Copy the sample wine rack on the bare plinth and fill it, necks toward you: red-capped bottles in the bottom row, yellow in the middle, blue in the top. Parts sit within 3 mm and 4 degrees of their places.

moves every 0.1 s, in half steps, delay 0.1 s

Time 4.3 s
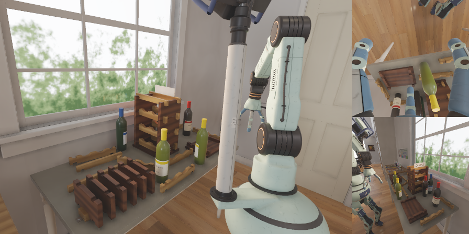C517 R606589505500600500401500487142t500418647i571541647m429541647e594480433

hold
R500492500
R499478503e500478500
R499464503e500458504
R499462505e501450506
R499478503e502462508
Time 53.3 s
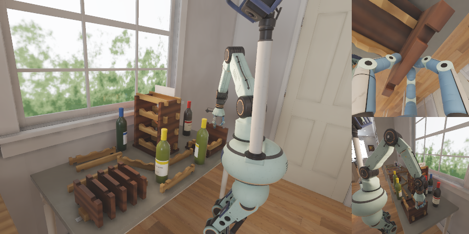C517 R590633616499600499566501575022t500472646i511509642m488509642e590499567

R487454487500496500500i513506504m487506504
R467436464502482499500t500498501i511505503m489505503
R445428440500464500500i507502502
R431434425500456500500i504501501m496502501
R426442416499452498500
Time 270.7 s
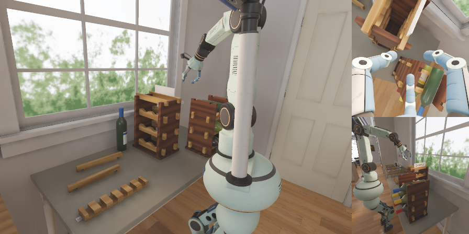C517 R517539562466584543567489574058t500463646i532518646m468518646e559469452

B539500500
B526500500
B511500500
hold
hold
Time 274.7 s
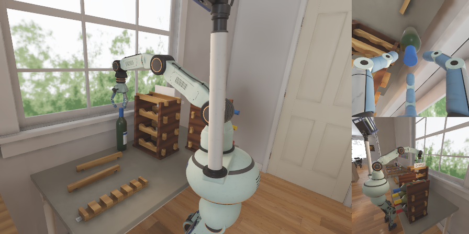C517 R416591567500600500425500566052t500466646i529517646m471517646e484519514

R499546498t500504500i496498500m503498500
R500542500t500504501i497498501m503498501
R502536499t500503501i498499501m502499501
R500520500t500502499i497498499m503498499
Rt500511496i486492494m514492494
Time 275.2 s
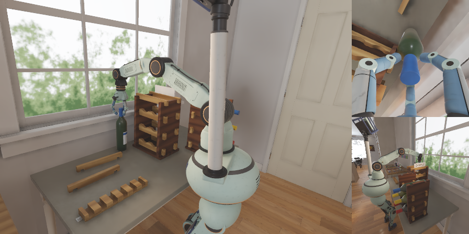C517 R416603567500600500425500566040t500472647i524514647m476514647e482522515

Rt500504499i495497499m504497499
Rt500507498i492495497m508495497
Rt500511496i485492493m516491492
Rt500516493i480488488m522488487
Rt500515493i480489488m522488487
hold
Rm522488487
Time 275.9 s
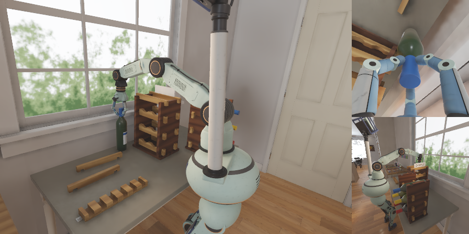C517 R416604567500600500425500566024t500480644i517510644m482510645e482522515

hold
R502496499
R501474497
R502446492t500516492i478488486m523487486
R510414478501498502500t500518491i476488485m525487484
R519388463502498503500
R527380451502500503500
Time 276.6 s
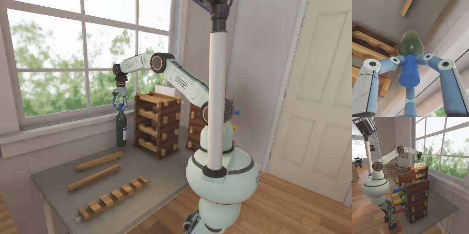C517 R417592564499600500425499566024t500480645i517509644m482510645e484516512

R536388448502504503500i476488484
R544392450502508503500
R554392454500512504500
R558396456500514504500
R559396458503514505500
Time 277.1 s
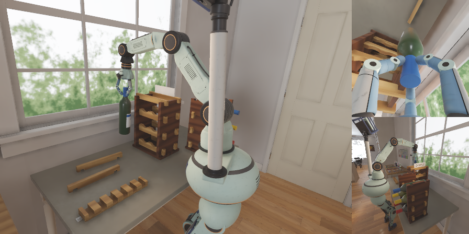C517 R428563550495600502430495571024t500480645i517510644m482510645e499492499

R554408463502514503500
R546424468502512503500
R533442478501508502500
R522456487501506502500
R510476494
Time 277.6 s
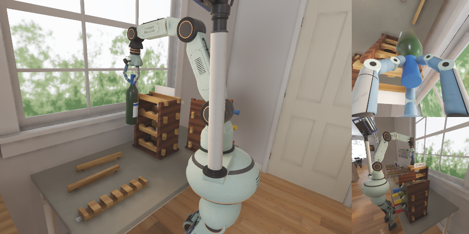C517 R440544542492600505437491577024t500481644i517510644m482510645e514479487

hold
hold
B499500500
B491502500
B477506500
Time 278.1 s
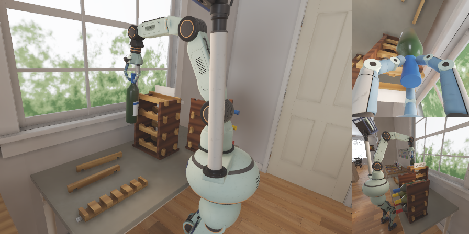C517 R441543541492600505438491578024t500481644i517510644m482510645e516478486

B463510500
B453513499
B449514499
B449514500
B457512500
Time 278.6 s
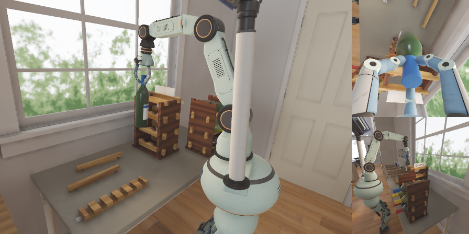C517 R459543525492600505438491578024t500481644i517510645m482511645e531478472

Rt500516492m526487483 B469508500
B484504500
hold
hold
hold
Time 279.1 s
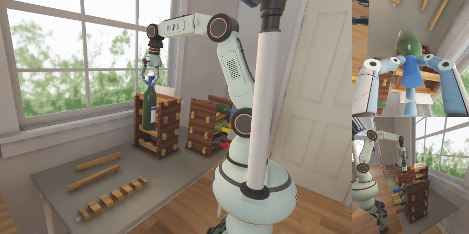C517 R468543517492600505438491578024t500481644i517510645m482511645e543478462

hold
hold
hold
R502492499i475488483
hold
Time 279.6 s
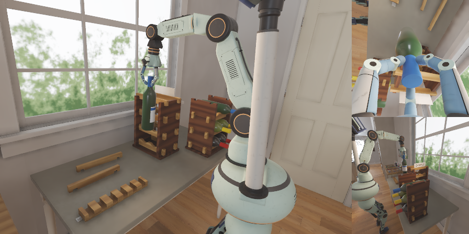C517 R468543518492600505438491578024t500481644i517510645m482511645e542478462

hold
R519472493501504502500
R537450487502508503500
R554430481503510505500
R568418478503512505500
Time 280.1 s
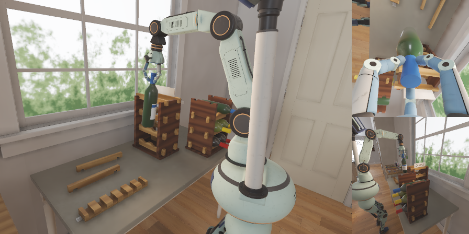C517 R473537516490599507442489580024t500481644i517510644m482511645e546476460

R576408480502516508500
R580406482503518510500
R583408490505516509500
R586412499505516509500
R589416516503518510500
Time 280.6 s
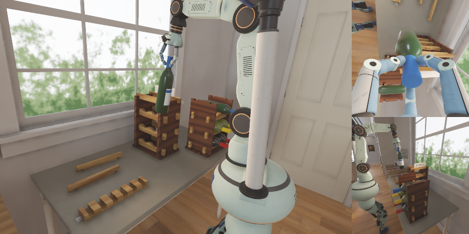C517 R494514512484598512455482588024t500481644i517510644m482511645e564470447

R591422534504518511500
R589428554508516514500
R583436564508516514500
R579440576508518514500
R574444584508518514500t500515492i474488482m526487482
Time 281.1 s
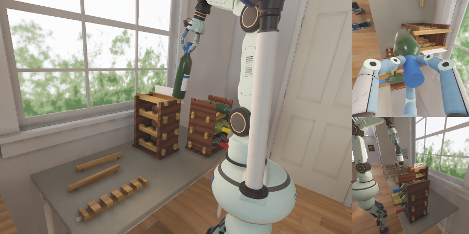C517 R517495525475595519472474593024t500481644i517510645m482511645e569469440

R570448589508516514500
R566454594508516514500
R563460597507518512500
R563468600506518513500
R560488599507518515500
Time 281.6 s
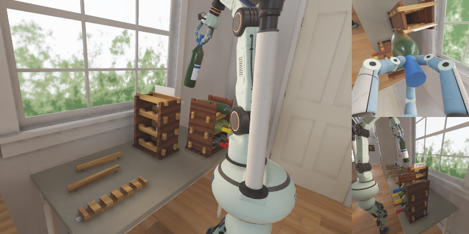C517 R535484551468590528491468594024t500481644i517511645m482511645e566471457

R560508599506518513500
R556534592504518514500t500514493i473488481m527488482
R550556582503518512500
R543574572502518511500
R539584565501516513500
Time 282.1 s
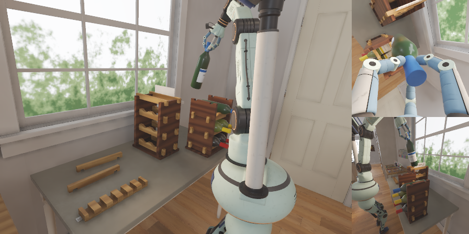C517 R550493577463586534510467594024t500481644i517511645m483511644e570476476

R531594556501514513500
R525596546501514513500
R514590527500512512500m526489483
R506576510502508511500
R500554500502504508500
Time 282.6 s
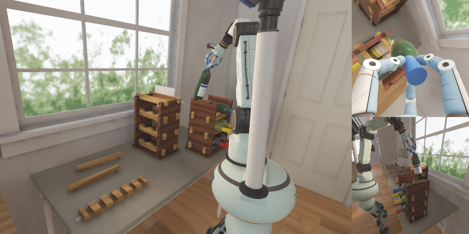C517 R557520590459583537525471593024t500481644i517511645m483511644e573479481

R500536496
R500514496t500514494i472488480m526489485
R500498496502500503500
hold
hold
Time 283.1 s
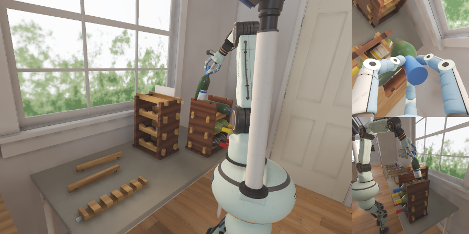C517 R557528591457582537527472592024t500481644i517511646m483511644e573478481

Ri471488479
hold
R501492497
R499490498
hold
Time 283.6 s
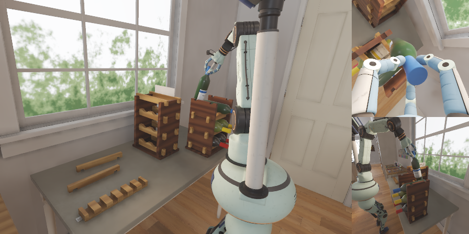C517 R556528590457582537527472592024t500481644i517511646m483511644e573478481

hold
hold
R485510498
R470528497504500502500i471487478
R473544498
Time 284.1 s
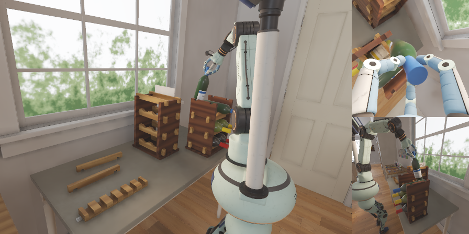C517 R554530591457582537527472592024t500481644i517511646m483511644e572478481

R491548494
R520534479
R545516461
R557508454
R559512455502500503500
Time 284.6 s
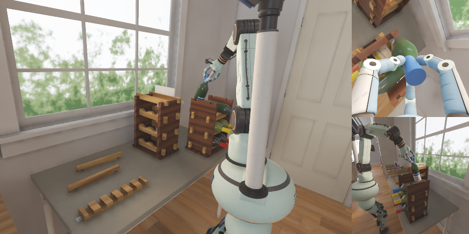C517 R557541586457582538527471592024t500480644i516511645m482510644e572477477

R557518459502500503500
R558522460505500504500
R558528460506500506500i475487481m529492484
R554534463507500508500
R549540461509500511500i478486483m531493482
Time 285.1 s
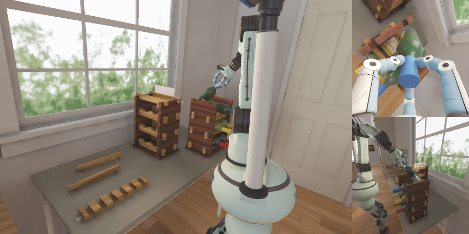C517 R572548576453578542528468590024t500480645i513511642m479509645e575474471

R545546461511500514500
R539550465515500517500i480486485m532493481
R536556467516500518500
R534560470517500520500i481487487
R528566474520498521500
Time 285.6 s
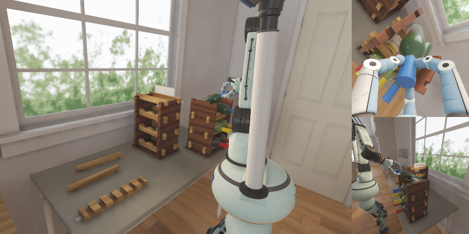C517 R583562567442563552534461585023t500479645i512510641m480510645e581474471

R526568477520500521500t500516491i482487488
R523566479516500518500
R517560482513500513500
R512556486508500509500t499518491i483488490
R508548490505498504500
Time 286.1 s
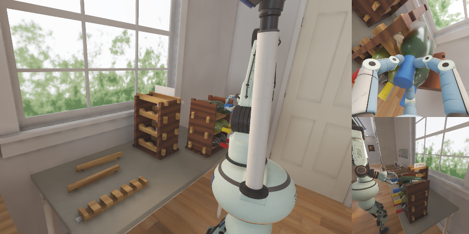C517 R589579561433542561542454578023t500478645i512509640m481510645e596482483

R504540495501498502500t499519490i484489491
R502536496
R502530496
R499518498t499519490i484489492
hold
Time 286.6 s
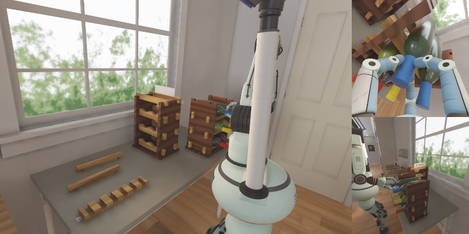C517 R591589560431538561543454577024t500478646i513509640m481511645e603489491

Rt499520489i484489492
hold
Rt499515493i487492494m522490487
Rt500505498i495497498m508497497
Rt500499500i501500500m499500500
R498500501499500498500t500497500i503502500m498502500
Rt500495500i505503501m497503500
Rt500492500i512506503m493505500
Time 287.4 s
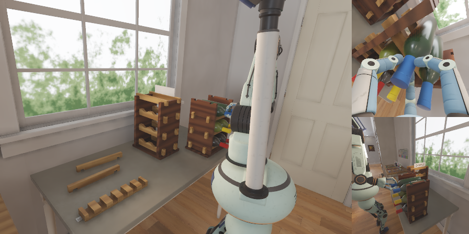C517 R591589560431539562543454577028t500475646i514509641m479512646e604489491

Ri510505504
Rt500496501i508504504m495502501
R502494499t500494501i508504503m494503501
R508472493497498499500
R511446487496494500500
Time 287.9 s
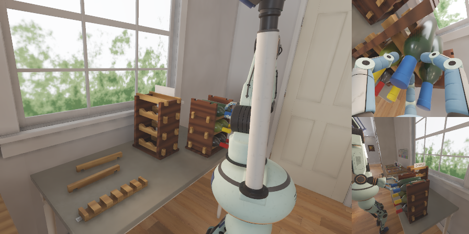C517 R591589560432539561543454578050t500466647i527516646m472517646e603489491

R497424479487482501500i502501500
R475418473478472502500m499500500
R440452459474466499500i501501500
R413492445470464497500
R402512438471464494500
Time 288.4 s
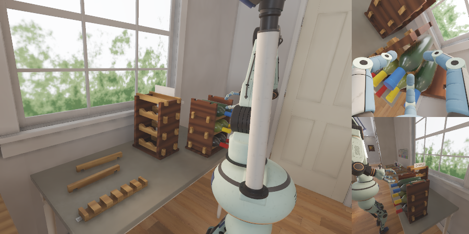C517 R585573552422547541527467590058t500463647i531518647m468518647e595481481

R401516436472464491500
R401516433472466489500
R402518435473468486500
R400518434476468484500
R401518436479468480500
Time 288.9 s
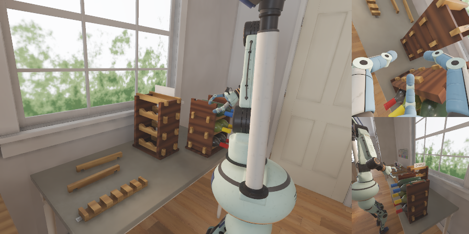C517 R558577533421561501495492600058t500463647i532519647m468518647e581477478

R397518434480470479500
R400516434484472477500
R399518433487474475500
R400518434490476476500
R400516434493476476500
